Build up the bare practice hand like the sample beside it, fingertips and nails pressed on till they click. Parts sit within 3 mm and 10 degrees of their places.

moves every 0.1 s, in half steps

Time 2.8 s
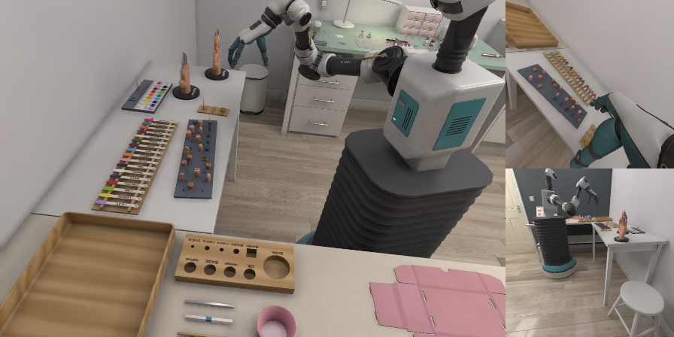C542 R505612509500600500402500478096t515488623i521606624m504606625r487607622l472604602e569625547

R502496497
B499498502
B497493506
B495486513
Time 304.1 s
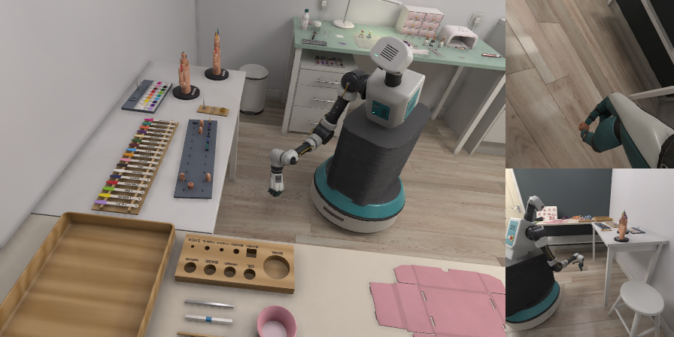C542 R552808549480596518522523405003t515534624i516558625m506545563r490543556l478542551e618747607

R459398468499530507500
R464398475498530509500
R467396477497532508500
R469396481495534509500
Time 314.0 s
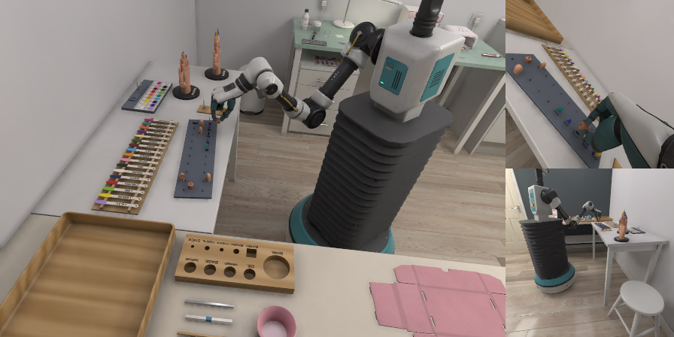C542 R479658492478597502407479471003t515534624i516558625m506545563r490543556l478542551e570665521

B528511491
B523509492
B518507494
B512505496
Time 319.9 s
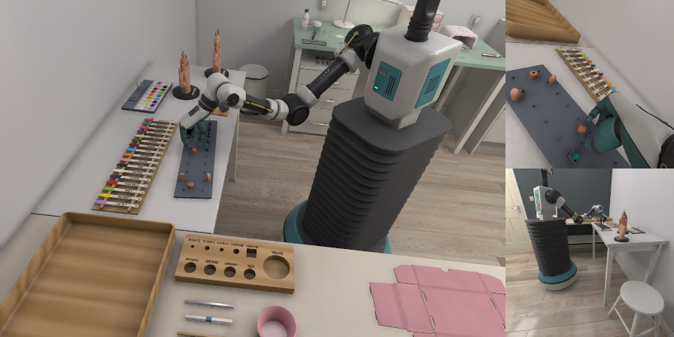C542 R460672471505599485407500463011t515528624i516565626m507543574r490540566l479539560e550654510

R497478513443502476500t500498501i500502500
R499480512444502477500
R500480510449502481500t500499500i499502500
R501482508457502484500
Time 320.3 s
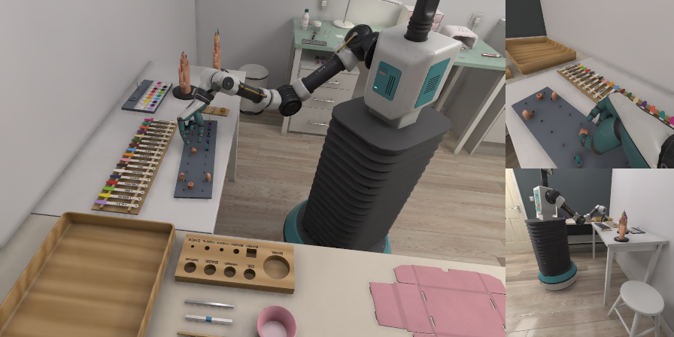C542 R459669472518587454407500464014t515526625i515567626m507543574r490540566l479539560e546654526

R501488506469502488500
R503498500481500492500
R504504498488500496500
R504502498
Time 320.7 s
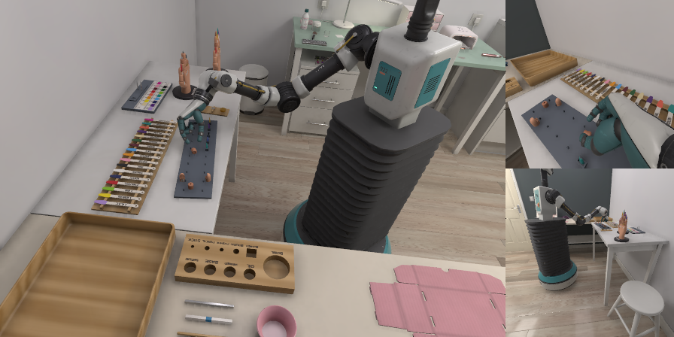C542 R460668472523577440407500464014t515526624i515567626m507543574r490540566l479539560e546654533

R503500500
hold
hold
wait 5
R503508500
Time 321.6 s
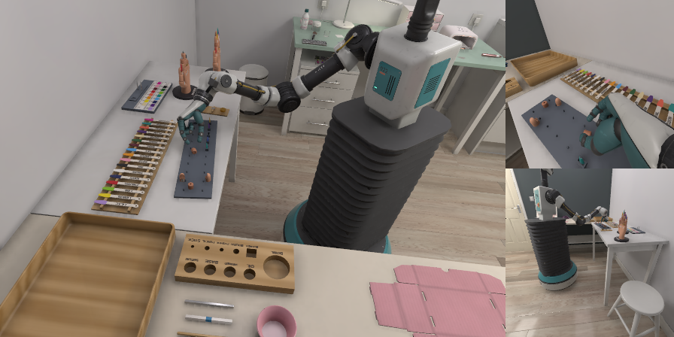C542 R460669472523577440407500464014t515526624i515567626m507543574r490540566l479539560e546654533

R503520500
R504532498
R504532498
R503528500
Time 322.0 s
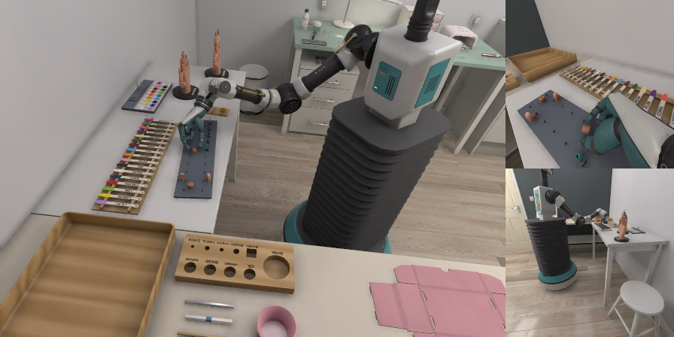C542 R460676472523576440407500464014t515526624i515567626m507543574r490540566l479539560e547656533

R503522500t500505500i501494500
R503512500
R503506500t500505500i501493500
Rt500504500i501494500
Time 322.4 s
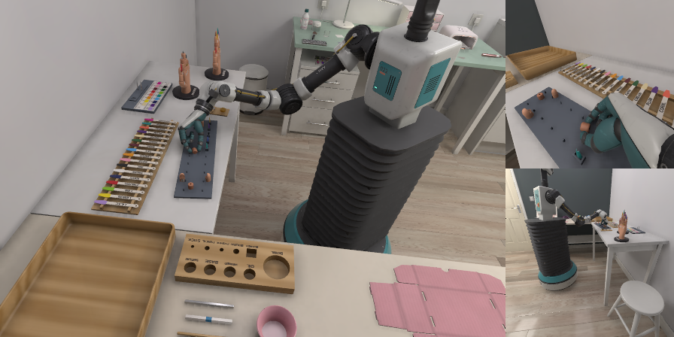C542 R460678472523576440407500464007t516530625i516561626m507543574r490540566l479539560e548656533

Rt499504500i500494500
Rt499501499i500497499
Rt499505498i500494497r500500499l500500499
Rt500510497i501491496m500500497r500500497l501500497
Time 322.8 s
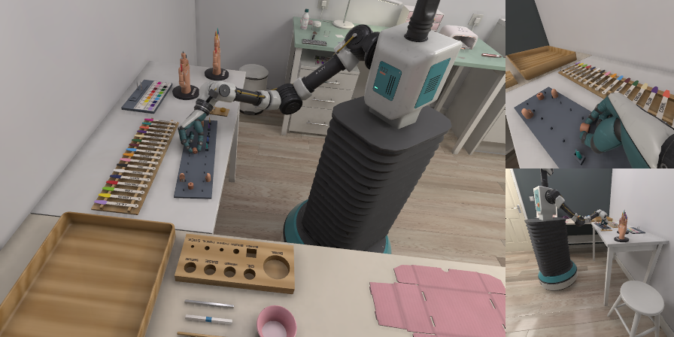C542 R460678472523576440407500464006t516530624i516558625m507543574r490540565l479539559e548656533

hold
Rt500509498i501493498m500500497r500500497l501501497
Rm500500497r500500497l501500497
Rm500500497l500500498
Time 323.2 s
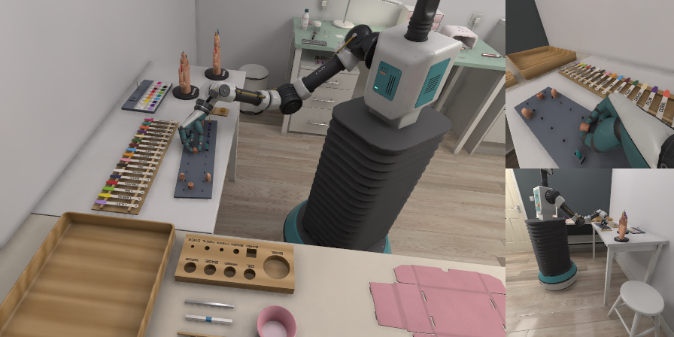C542 R460678472523576440407500464005t516531624i516558625m507543570r491540561l479539555e548656533

Rm500500497r500500497l500500498
R503496500502500501500
R503486500504498501500t499509498m500500497r500500497l500501498
R504474498508492503500t499508498i501494498m500500497r499501498l500501498
R502470497520480510500t499505499i500496499m500501498
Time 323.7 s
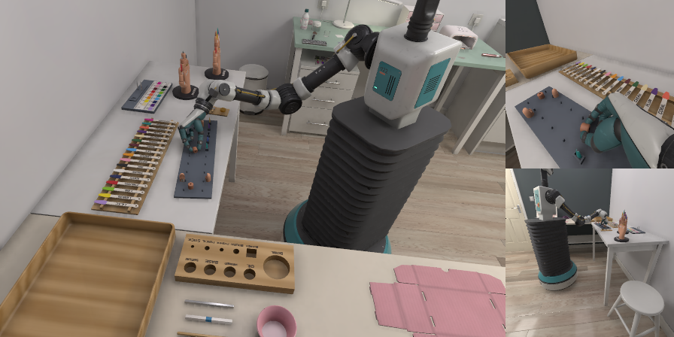C542 R460677472524578442407500462005t515531624i516558625m507543566r490540558l479540553e547655532

R504478495534468519500m500501500r499502500l500501500
R506484492540460524500i501496499m500500502r500501501l500500501
R510488490540456526500t501504499r500501502l500500502
R512490491539454531500
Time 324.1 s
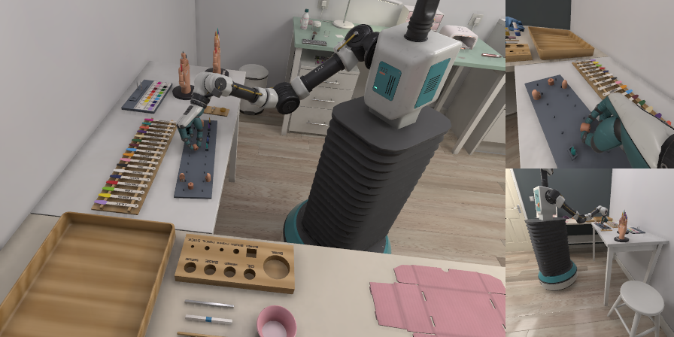C542 R460674472522593470420500440005t515531624i516559626m507544567r490542559l478541553e543650523

R513492493537454534500
R515492494535456537500
R515492494532456540500
R515496494528456542500
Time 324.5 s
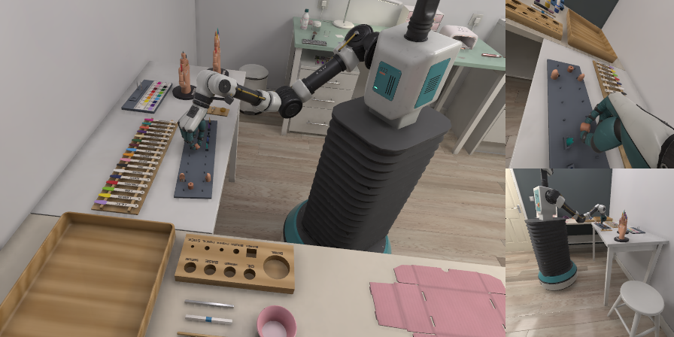C542 R462674472501600499443500418005t515531624i516559626m507544567r490542560l478541554e545651516

R515498494525454542500
R516500495521454544500
R517498498517456546500
R517500498513456548500
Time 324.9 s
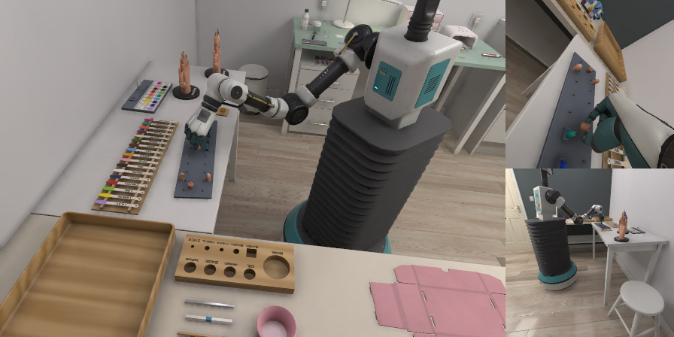C542 R463674471469594510472501404005t515531624i516559626m507544567r490542560l478541554e552657514

R516500499509456550500
R514504501505456549500
R513504503503458545500
R510504503499464540500
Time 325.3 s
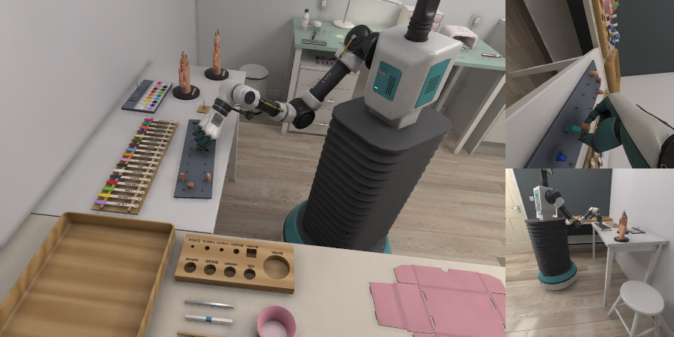C542 R465674471437578499502501400005t515531624i516559626m507544567r490542560l478541554e560665521

R507504501497470533500
R504508501496478522500
R503508500497486513500
R501506498499494507500
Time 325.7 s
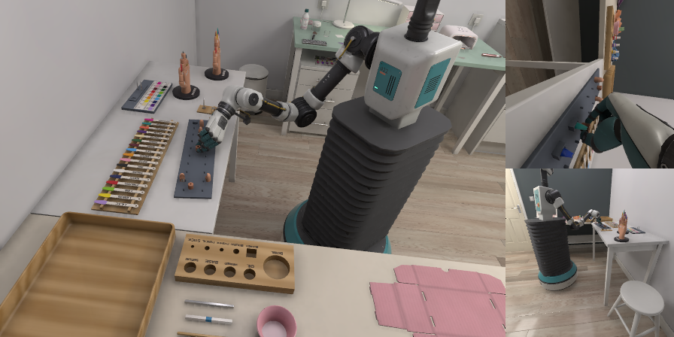C542 R465676471426565486519501402005t515531624i516559626m507544567r490542560l478541554e563668529

R501502498
hold
R503498500
hold
Rt502505499i500496499m499500501r500499501
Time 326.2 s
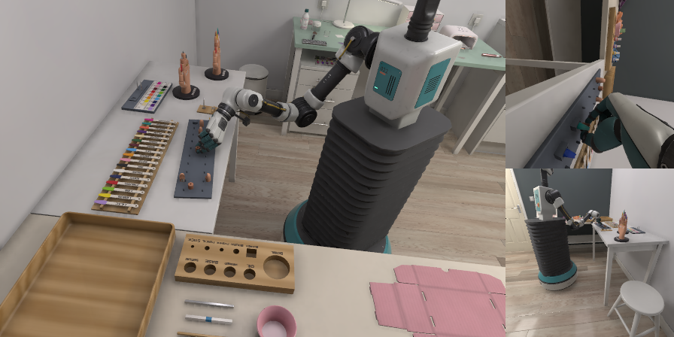C542 R465677471425564486519501402005t515531624i516559626m507544567r490542560l478541554e564668529

hold
hold
hold
R502496497
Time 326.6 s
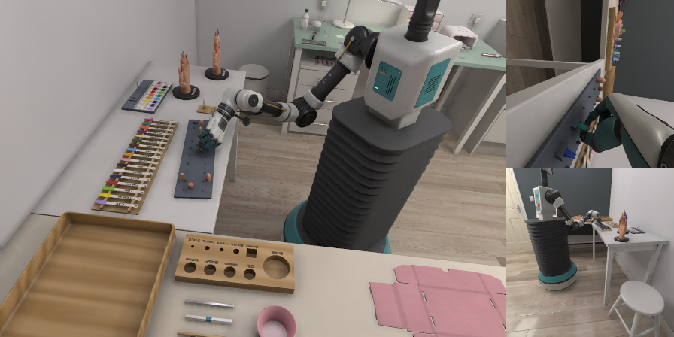C542 R465677471425565486519501402005t517532624i516560626m506544568r490541560l478541554e564668529

R501498496498498499500t500504499
R501502496
R501506498
R504506498
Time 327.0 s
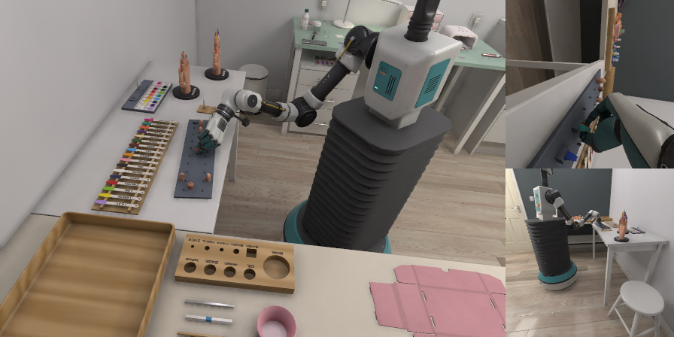C542 R465678470426565485520500402005t517532624i516560626m506544568r490541560l478541554e563668529

hold
R503496500
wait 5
Rt500503499
Rt500501500i500498500
Rt500499500i500501500
Rt500497500i500503500
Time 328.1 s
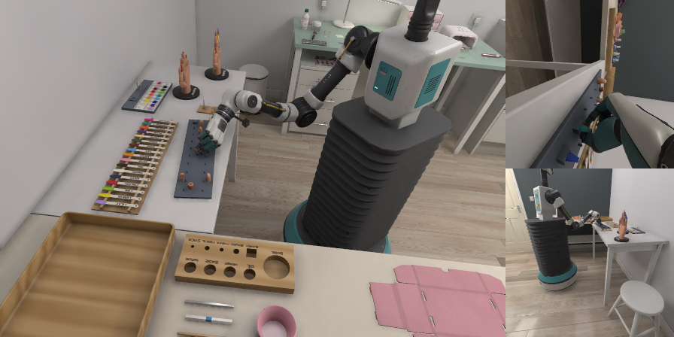C542 R465678470426565485520500402006t516531624i515560626m506544568r490541560l478541554e564668529

Rt500495500i499505500
Rt500493500i499508500m500500502r500500502l500500502
Rt500497500m500499503
Rt499499500i500503499m500500505r500500503
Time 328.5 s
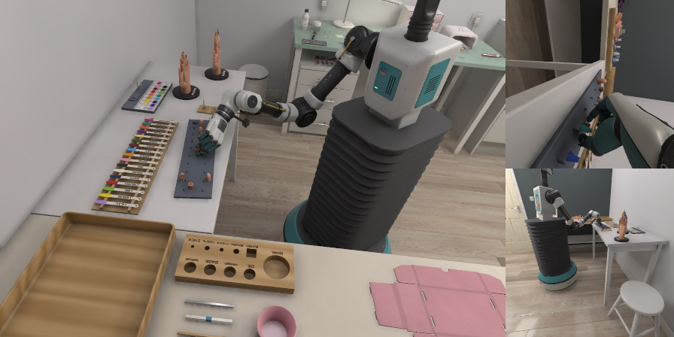C542 R465678470426565485520500402016t516525624i515567626m506543570r490541562l478541556e564668529

Rm500499503l500500502
Rm500500502r500500502
Rm500500502r500500502
hold
Rl501499501
Rr500499501
hold
Rl500499501
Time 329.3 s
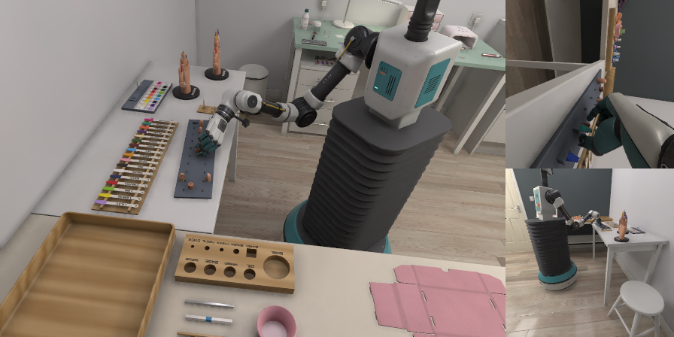C542 R465678470426565485520500402015t515525624i515568625m506543574r490540566l479540559e564668529

R503486500500502497500
R503474500501506493500
R501466498503512480500
R501470496506520466500
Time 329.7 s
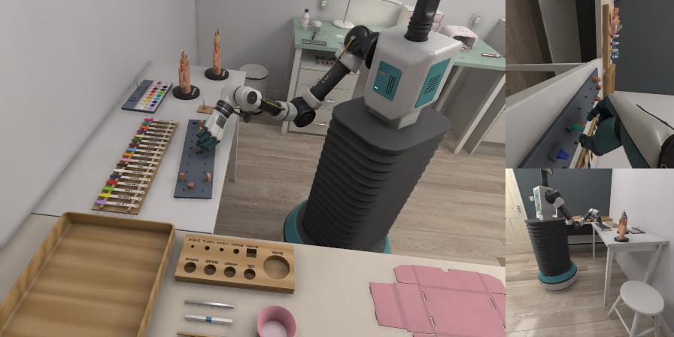C542 R465674470431572490515500401015t515525624i515568625m506543574r490540566l478539560e562667527

R498472496506528454500
R497474498503532447500
R494472498501532447500
R493476499498532448500
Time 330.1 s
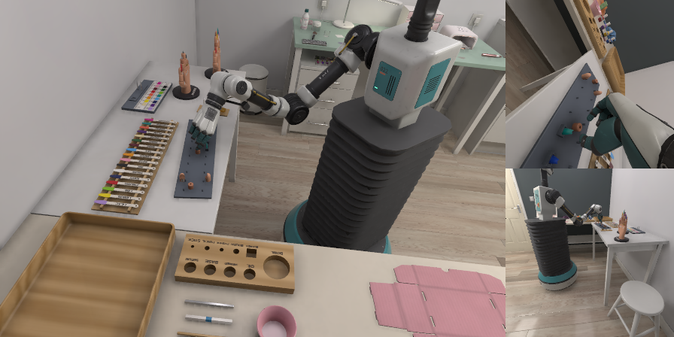C542 R465670470461592503493500400015t515525624i515568625m506543574r490540566l478539560e552658518

R493476499495532451500
R492478501493530454500
R493480499491526460500
R492484501492520468500
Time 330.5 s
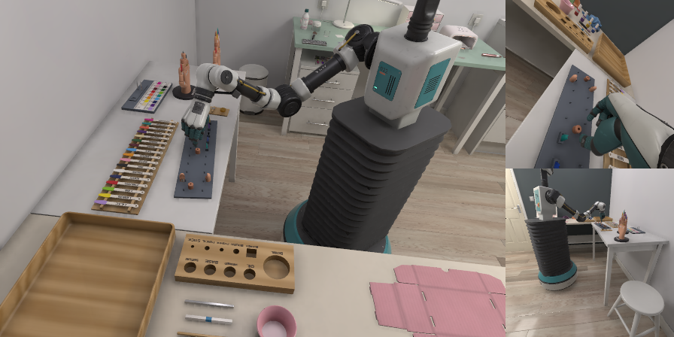C542 R464667470492600502473500404015t515525624i515568625m506543574r490540566l478539560e543648515

R494492501493514479500
R497500500497508488500
R503506500
R503502500
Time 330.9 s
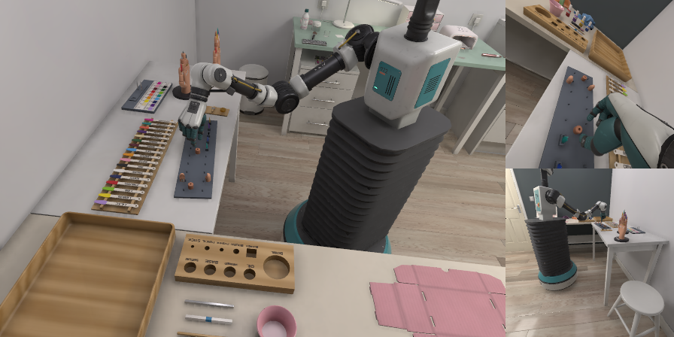C542 R463668471501600501468501405015t515525624i515568625m506543574r490540566l478539560e540645515

R503500500499500502500
hold
hold
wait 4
R503506500
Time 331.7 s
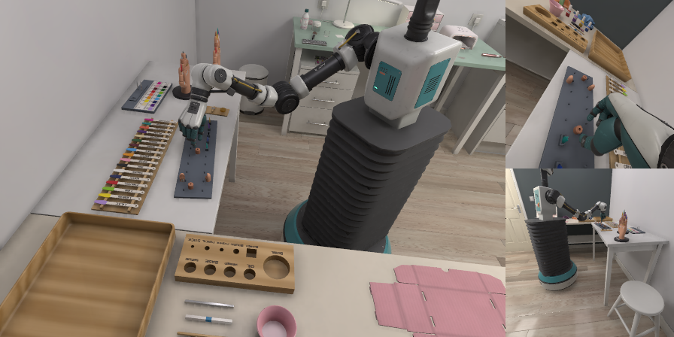C542 R463668470500600500468500405015t515525624i515568625m506543574r490540566l478539560e540645515

R503518500
R503528500
R501528498
R501524498
